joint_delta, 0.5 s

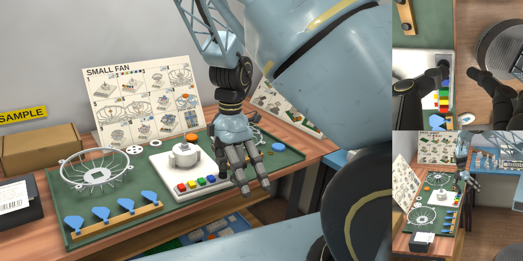R joints -26 49 -42 121 55 37 117, 583 -80 76, -7 -1 -100, -99 -15 7, 30, tips 0 -27 175, 30 124 157, 0 27 179, -30 125 157. Torso joints 572. Camera -49 235 566, 84 -29 -46, -32 -95 1

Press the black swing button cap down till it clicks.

R505512508496505497499504t500497501i500500500m500500500r500500500 T499
